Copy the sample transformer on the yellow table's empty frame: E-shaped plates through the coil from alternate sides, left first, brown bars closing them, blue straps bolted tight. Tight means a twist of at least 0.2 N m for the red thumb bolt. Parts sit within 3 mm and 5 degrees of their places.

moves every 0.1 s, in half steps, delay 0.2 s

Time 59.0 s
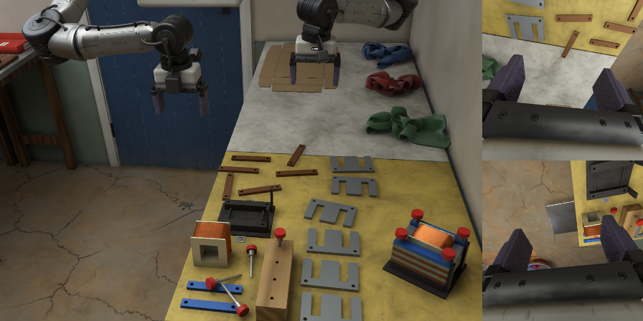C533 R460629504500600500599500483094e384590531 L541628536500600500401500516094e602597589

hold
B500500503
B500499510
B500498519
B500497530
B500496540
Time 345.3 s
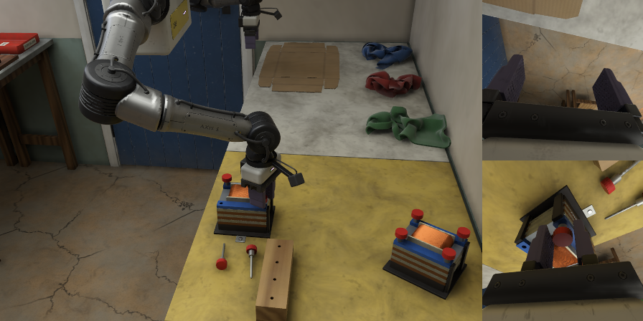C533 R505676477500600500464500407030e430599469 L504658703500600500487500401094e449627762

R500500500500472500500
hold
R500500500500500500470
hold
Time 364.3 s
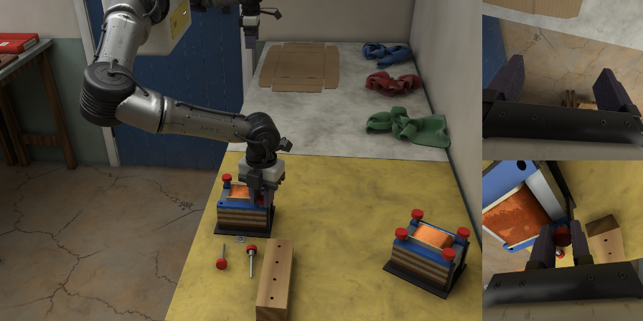C533 R505676477500600500583500444024e429600470 L504658703500600500487500401094e449627762

hold
hold
R500500500500500500511
hold
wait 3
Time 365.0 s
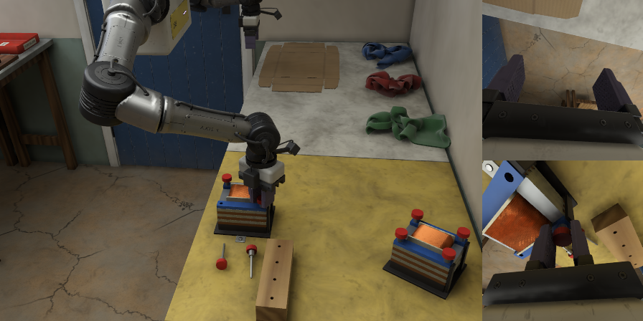C533 R505676477500600500577500437023e429600470 L504658703500600500487500401094e449627762

hold
hold
hold
R500494500
R499486498
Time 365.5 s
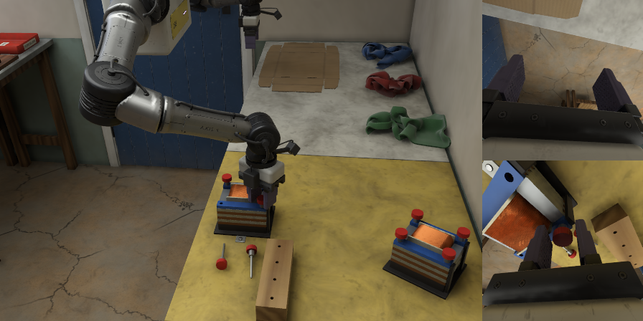C533 R505676477500600500577500436034e429600470 L504658703500600500487500401094e449627762

R496476495501498497500
R491470489505494496503
R480474474512488492500
R469480461519480489500
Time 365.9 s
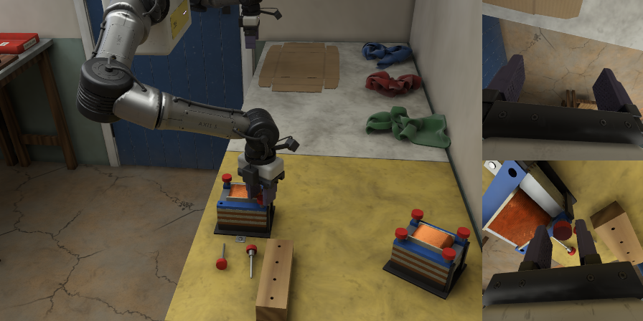C533 R504672476501600501578500438034e428596469 L504658703500600500487500401094e449627762

R459492448529470487500
R451504441535464484500
R450522437538462483500
R450538439541460484500
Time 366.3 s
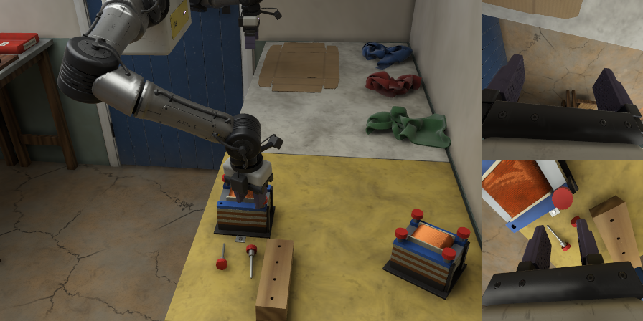C533 R496670466508597521589503454037e422585468 L504658703500600500487500401094e449627762

R454556446542458486500
R457566454541458488500
R464562464535464491500
R472552473528472494500
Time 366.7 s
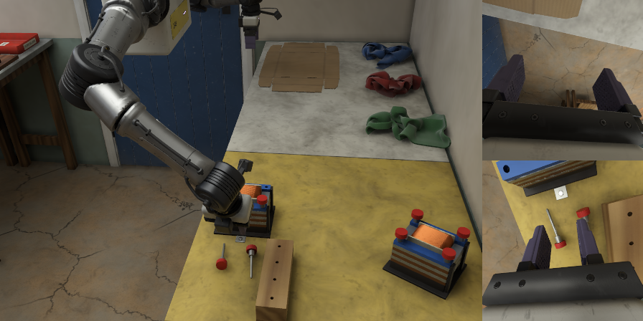C533 R486680454507586550598502482037e426596469 L504658703500600500487500401094e449627762

R480538480518480496500
R488524488511486500500
R496510495504494500500
hold
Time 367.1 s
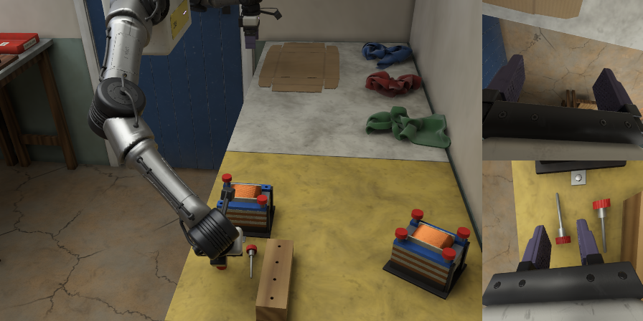C533 R482688450502577564600500497037e433612473 L504658703500600500487500401094e449627762

R500500500500500500500
hold
hold
R500504500
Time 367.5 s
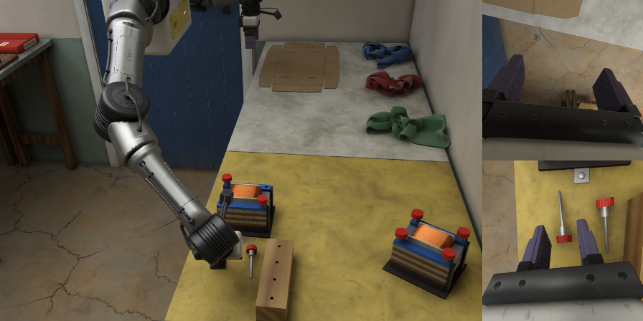C533 R481689450501576565600500498037e434613473 L504658703500600500487500401094e449627762

R498508501500502500500
R496516502500504500500
R496524502500504500500
R498528501
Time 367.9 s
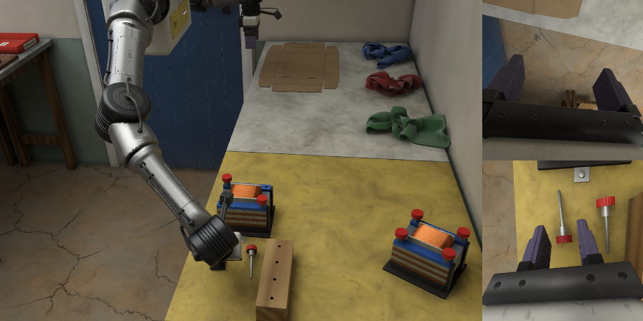C533 R481690450502576564600500497037e434614473 L504658703500600500487500401094e449627762

R498526501
R500520500
R500516500
hold
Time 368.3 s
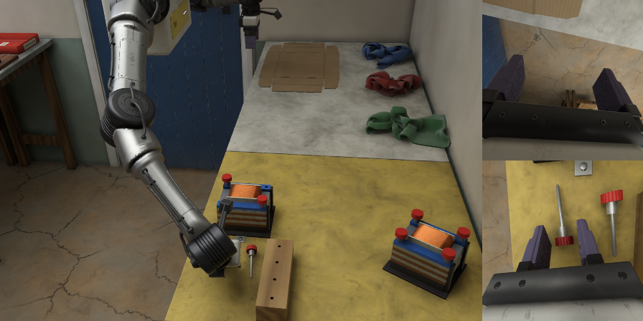C533 R481696450503576565600500496037e436618475 L504658703500600500487500401094e449627762

hold
hold
R499500498500502500463
hold
hold
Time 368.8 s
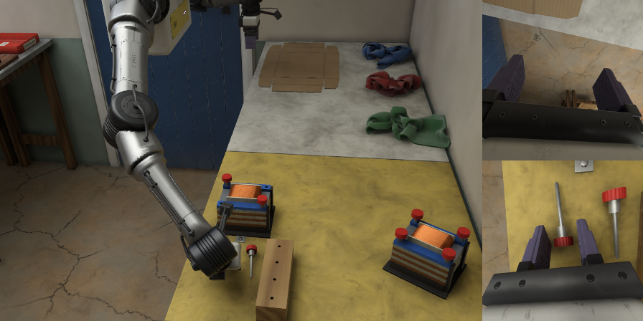C533 R481697450503576565600500495037e437619475 L504658703500600500487500401094e449627762

hold
hold
hold
hold
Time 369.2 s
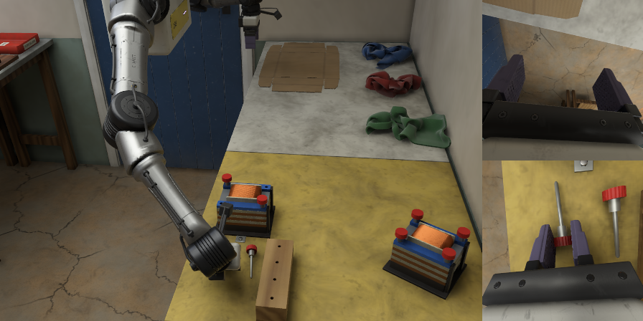C533 R481697450503576565600500495023e437619475 L504658703500600500487500401094e449627762

hold
R500494500
R500488500498498501500
R498478501496492500500
R499472503492484497500
R498470505487472495500
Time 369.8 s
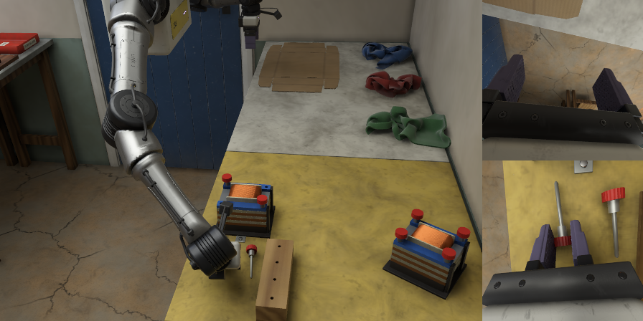C533 R481695450503577564600500496023e435616474 L504658703500600500487500401094e449627762

R496472506481460493500
R494470507477448493500
R495466509474440490500
R495462509471436489500
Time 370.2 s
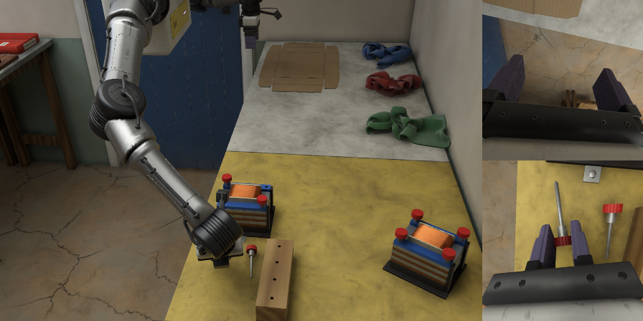C533 R480689451492584554598497519023e430607471 L504658703500600500487500401094e449627762

R497462508472436486500
R498464510477436482500
R500462511479434477500
R502462510480434474500
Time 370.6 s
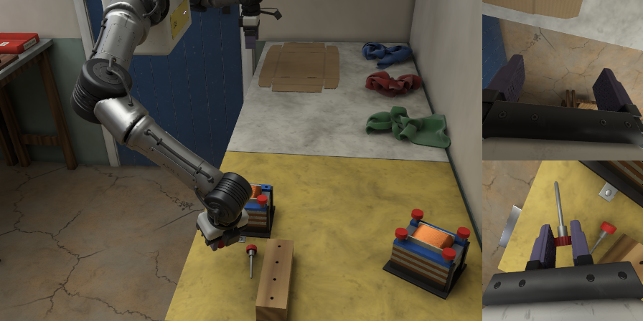C533 R479682453480594529579497561023e425594469 L504658703500600500487500401094e449627762

R502460510481436473500
R503462512486436473500
R504460514489436472500e470438507
R505460515495436469500e469440510
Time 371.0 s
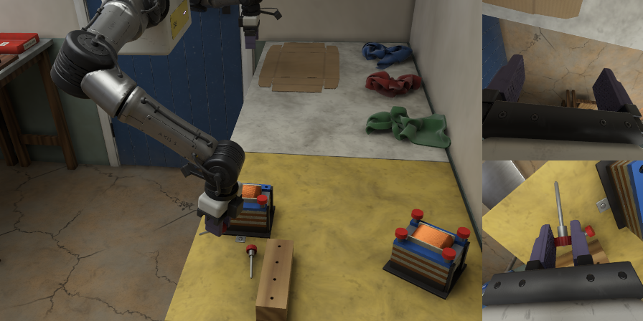C533 R480674455490599508542497591023e420578469 L504658703500600500487500401094e449627762

R506460517499436468500
R504460518501436469500
R506460519505434467500
R505464522508434468500
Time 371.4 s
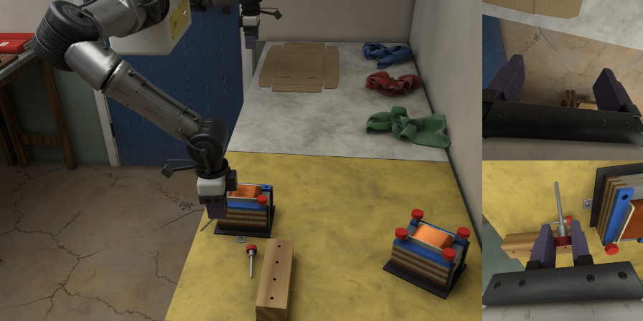C533 R481666458509600503496497600023e414567471 L504658703500600500487500401094e449627762

R503470527510434469500
R502478534514434472500
R501484541518434472500
R501492546522434475500
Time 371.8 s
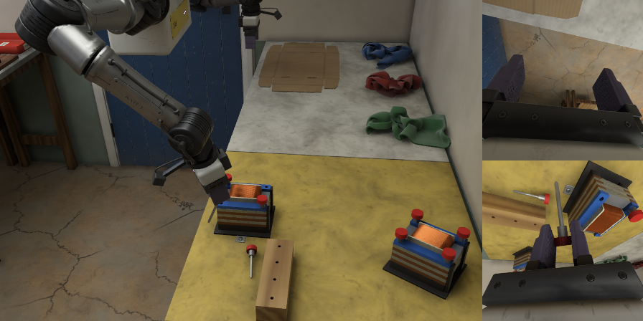C533 R482659463527595518451498587023e407564473 L504658703500600500487500401094e449627762

R499498547523434479500
R497504547525434482500
R496508544526438484500
R494510536523446487500
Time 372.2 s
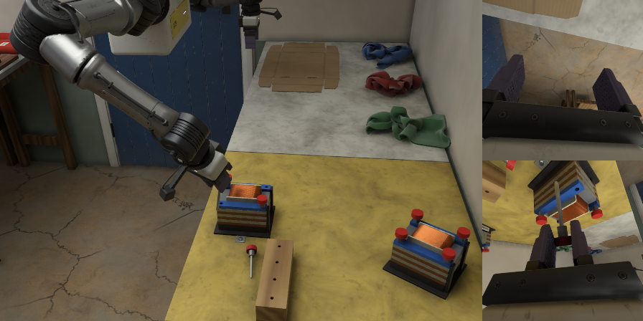C533 R481657473527585545417498555023e407571472 L504658703500600500487500401094e449627762

R494510527520456491500
R497508517513470494500
R498506510507482497500
R498504505
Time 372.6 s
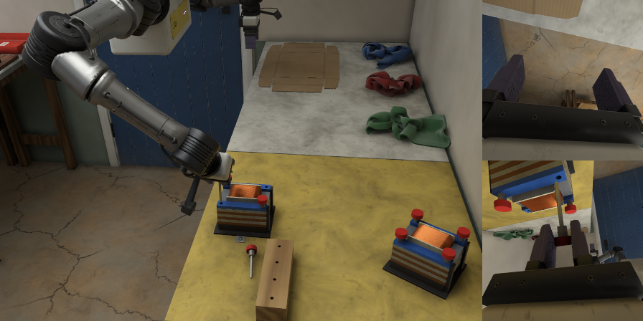C533 R480659479514575565402500522023e411577470 L504658703500600500487500401094e449627762

hold
R500500500500500500500
hold
hold
